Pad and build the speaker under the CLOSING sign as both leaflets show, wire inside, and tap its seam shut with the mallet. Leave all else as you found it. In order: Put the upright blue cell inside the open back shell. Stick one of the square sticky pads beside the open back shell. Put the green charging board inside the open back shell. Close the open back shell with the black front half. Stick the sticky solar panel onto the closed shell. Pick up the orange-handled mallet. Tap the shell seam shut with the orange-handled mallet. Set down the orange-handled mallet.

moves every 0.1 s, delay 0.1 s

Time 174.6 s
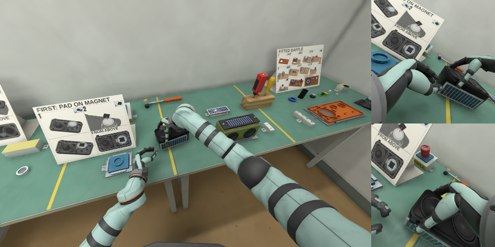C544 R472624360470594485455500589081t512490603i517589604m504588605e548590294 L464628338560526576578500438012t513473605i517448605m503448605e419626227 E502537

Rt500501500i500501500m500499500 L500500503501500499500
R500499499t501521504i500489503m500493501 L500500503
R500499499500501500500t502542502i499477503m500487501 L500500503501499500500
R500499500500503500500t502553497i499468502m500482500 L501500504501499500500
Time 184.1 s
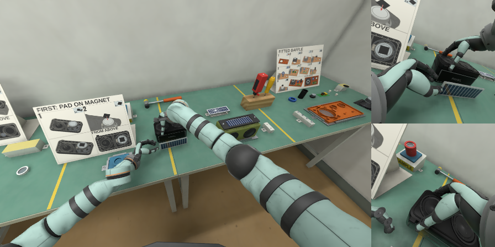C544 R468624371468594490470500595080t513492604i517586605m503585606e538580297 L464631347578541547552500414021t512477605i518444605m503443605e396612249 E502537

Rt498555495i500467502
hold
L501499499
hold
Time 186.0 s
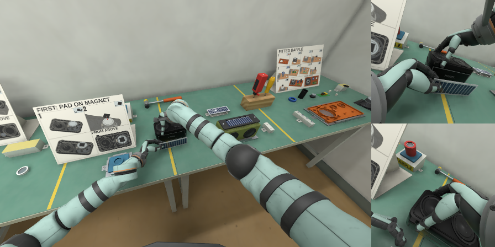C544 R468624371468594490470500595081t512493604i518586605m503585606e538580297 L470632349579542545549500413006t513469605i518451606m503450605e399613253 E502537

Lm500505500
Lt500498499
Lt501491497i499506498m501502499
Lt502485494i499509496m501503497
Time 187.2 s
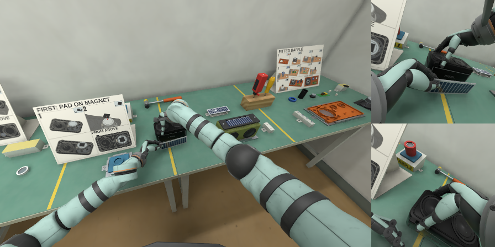C544 R468624371468594489470501596080t512493604i518586605m503585606e538580297 L470632349579542545549500413000t512466605i517456606m503454605e399613253 E502537

hold
R501498498500500500500
hold
Rt502555495m501478498
hold
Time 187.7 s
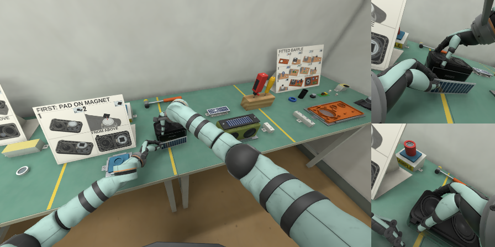C544 R468624371468594489471501596080t510493604i518586605m504586606e538580296 L470632349579542545549500413000t512466605i517456606m503454605e400613253 E502537

hold
Rt501528503i499484503m500489500
Rt499500500i499500500m499500500 L501497499
Rt500499500i500501500m500501500 L501496499
Ri500501500m500502500 L501495499
Rt501500500i500502499m500502500
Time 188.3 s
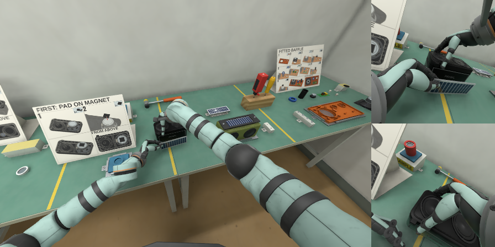C544 R468624371468594489471501596081t510490603i518587605m504587606e538580296 L470631349579542545550500413000t512466605i517456606m503454605e399613253 E502537

Rt500499500i500502499m500503500 L500496499
R502499499t501492496i500509495m500508496
R502500499501499500500t501487493i500514492m500514492
Rt502489493m500512492 L501498499
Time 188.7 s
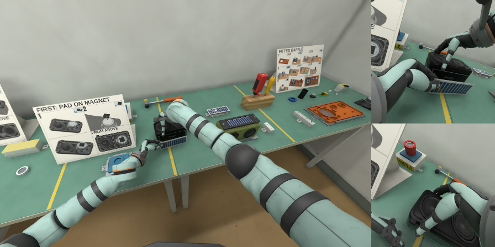C544 R468624371468594489470501595081t511485601i518593602m504593604e538580296 L470630349579542545549500413000t512466605i517456606m503454605e399612253 E502537

Rt502494496
R501496498t503497498 L501498500500499500500
R501494498t500499498 L501499500500498500500
R502489499t500500499 L502499501499495499500
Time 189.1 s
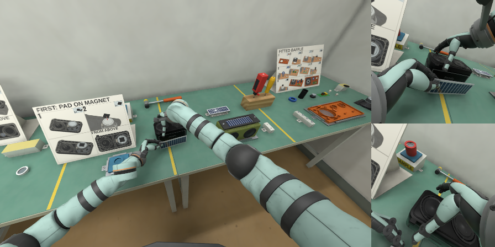C544 R468624371468594490470500595081t514476596i518602596m504603597e538580296 L470630349579542546550500414000t512466605i517456606m503454605e399613253 E502537

R504485499t499500500 L503499501499493499500
R509486500502500500500 L502499501499493499500
R514488501504501499500 L501499501499494499500
R518492502507501497500 L502500500499495500500
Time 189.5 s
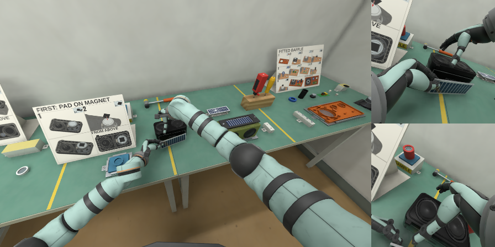C544 R471619371468594492470498595081t513476596i518603596m504603597e541580297 L471630350575541552558497419000t512466605i517456606m503454605e404616252 E502537

R520495502509502495500 L502499500
R523496503510502495500 L501498500500499500500
R525498504510502495500
R526499504510502495500
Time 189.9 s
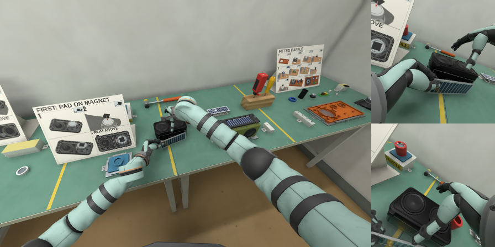C544 R480617374475597506472487595081t513476596i518603596m504603597e550584297 L471631351573542554561496421000t512466605i517456606m503454605e407618251 E502537

R525498504510502495500
R522498504509501496500
R519498503507501497500
R513498502505501497500
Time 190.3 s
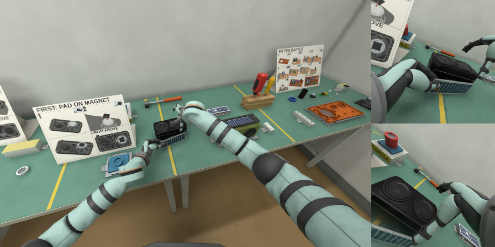C544 R490617377482596521473475593081t513476596i518603596m504603597e558589295 L471631351573542554561497421000t512466605i517456606m503454605e407618251 E502537

R507499501
R503499500
hold
R501498498
R501498498501500500500
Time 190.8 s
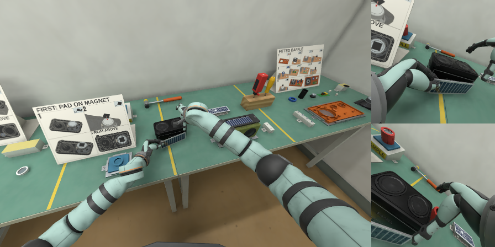C544 R493617377484596523473473592081t513476596i518603596m504603597e561590295 L471631351573542554561497421000t512466605i517456606m503454605e407618251 E502537

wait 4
R500498499
hold
hold
L501498499501500500500
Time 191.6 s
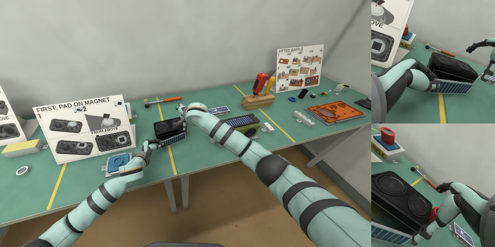C544 R493617377484596524473472592081t513476596i518603596m504603597e561590295 L471631351573542554561497421000t512466605i517456606m503454605e407618251 E502537

L501498500
L500498501501500500500
L501498501502500500500m500505498
L501498501502500500500
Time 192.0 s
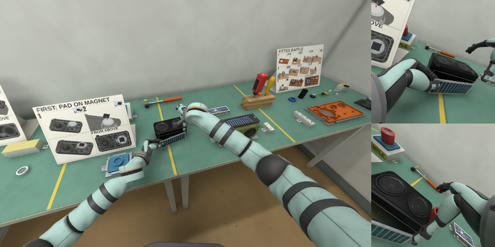C544 R493617377484596524473472592081t513476596i518603596m504603597e561590295 L471631351573541555561498421000t512466605i517456606m503454605e407618251 E502537

L501498501502500500500
L501498501502501499500
L501498500502501499500
hold
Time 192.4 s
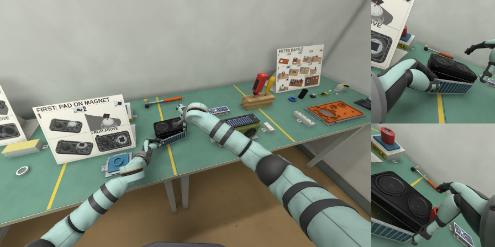C544 R493617377484596524473472592081t513476596i518603596m504603597e561590295 L471630352574539556560500420000t512465605i517456606m503454605e408619251 E502537

hold
hold
R500500499 L500498500
R500502499 Lt503481492i500514494
R500505500500499500500 L500498500
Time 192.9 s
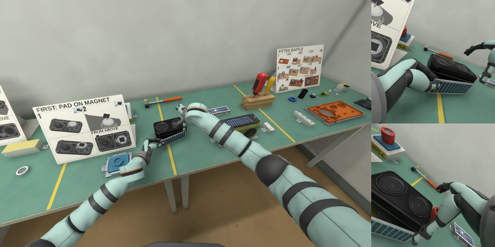C544 R493617377484596524473472592081t513476596i518603596m504603597e561590295 L471630352574538556560500420000t512465605i517456606m503454605e408619251 E502537

R500506500500498500500 L500498500501500501500i498512495
R500507499500498500500 L501497500i496508497
R500509499 L501497500
R500511499 Li498512494
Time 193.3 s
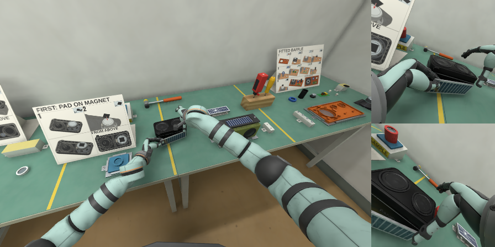C544 R493621378484596524471472592081t513476596i518603596m504603597e560590294 L471630353573538556560501420000t512465605i519455606m502454605e408619251 E502537

R500511499t500502502i500495503m500497502
R501512499t500505503i500493504m500495503
R501511499i500493504m500495503 Li500514494
R501506499i500495503m500496503
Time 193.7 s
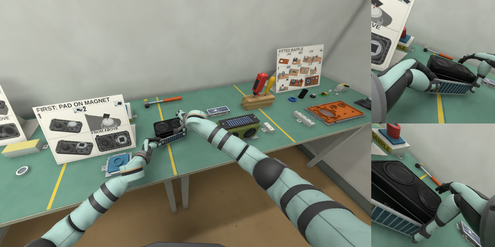C544 R493627378484596524471473592081t512479598i518597599m504599599e559592293 L471630353573538556560501420000t511465604i516455606m502454605e408619251 E502537

Ri500496503m500496503
R500498498t500502501i500496503m500496503 Lt503482492i497512495
Rt500503502i500500499m500495503
Rt500503502i500500499m500495503
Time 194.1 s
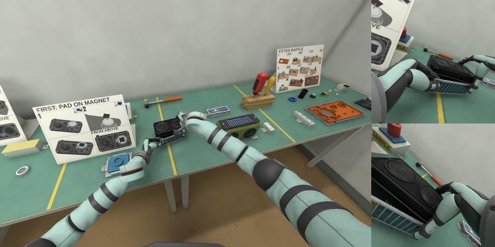C544 R493628378484596524471472592081t512482599i518595602m504595603e559593293 L471630353573538556560501420000t512465605i518455606m503454606e408619251 E502537

Rt500504502m500495502 Li499514494m501506497
Rt500506503i500500499m500494501
Rt500502500i500500499m500495500
Rt501504501i500492503m500499500
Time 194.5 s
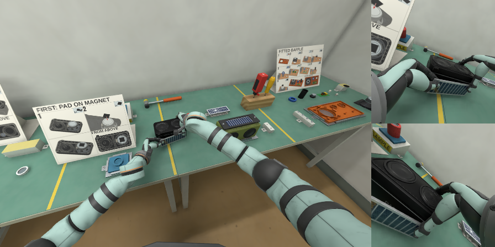C544 R492628378483596524471472592081t512484601i518595602m504589605e559593293 L471630353573538556560501420000t511465604i516455606m503454605e408619251 E502537

Rt501509502i500489504m500498500
Rt500516504i500486505m500496501
Rt500520504i500485505m500494501
hold
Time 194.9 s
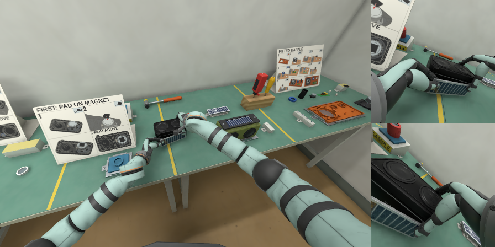C544 R492628378483596524471472592081t512486601i518592603m504589605e559593293 L471630353573538556560501420000t511465604i515455606m503454605e408619251 E502537

hold
Rt501518504m499494501
R501500499500500500500i499486504 Lt505483493i501515493
Rt502518504
Rt502519504
hold
Ri499487504
hold
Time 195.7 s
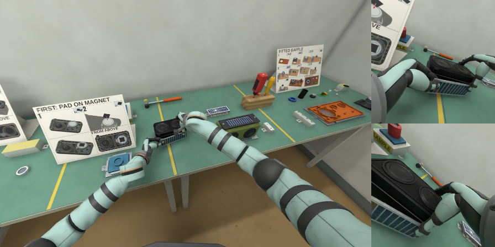C544 R492627378483596524471472591081t512486602i518592603m504588606e559593293 L471630353573538556560501420000t512465604i516455606m503454605e408619251 E502537

hold
hold
hold
Rt502519504
hold
hold
hold
hold
R501501500m500494501
hold
hold
Rt502518503
hold
Ri498487504
Rm500493500
Ri498486504
Rt502517503
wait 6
Rm499492501
hold
hold
Rm500492501
hold
hold
hold
hold
hold
Lt503483493i500514494m501507496
hold
hold
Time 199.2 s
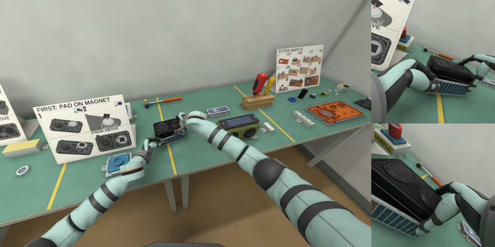C544 R492627378483596523470472591081t512487602i518593602m504589606e559592294 L471630353573538556560501420000t512465604i515455606m503454605e408619252 E502537

L500499499i502516494m500507497
hold
Rt502516503 Li500514494
Rt503516503 Li496510496m501506497
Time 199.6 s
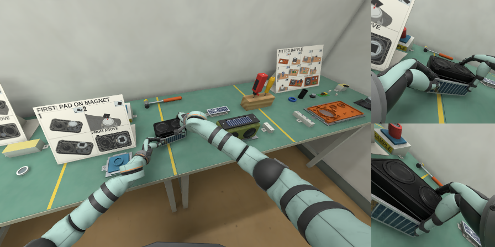C544 R493627378483596523470472591081t512487602i518593603m504589606e559592294 L471630353573538556560501420000t513465605i521456606m503454605e408619252 E502537

hold
Li500515494
hold
Lt502484493i498513494m500508496
